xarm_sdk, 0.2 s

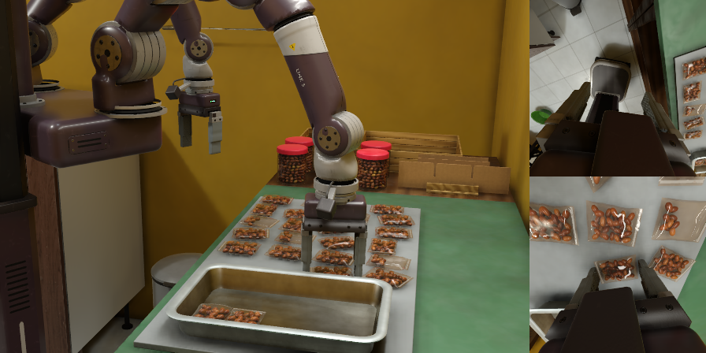R 176 -575 825, 0 1 -100, 66 -75 -1, 72. L 349 -31 919, 0 0 -100, 0 -100 0, 94. Base. Camera -606 -1205 1248, 68 68 -26, 71 -70 1
right.set_servo_cartesian([175.6, -575.1, 824.7, -179.5, -0.5, 41.0])
right.set_gripper_position(650)
left.set_servo_cartesian([349.0, -31.2, 919.0, -179.9, 0.1, 0.0])
left.set_gripper_position(850)
base.move(0.0, 0.0, 0.0)

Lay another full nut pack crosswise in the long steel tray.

right.set_servo_cartesian([175.6, -575.3, 825.2, -179.4, 0.0, 41.0])
right.set_gripper_position(515)
left.set_servo_cartesian([349.1, -31.6, 918.9, -179.9, 0.1, 0.0])
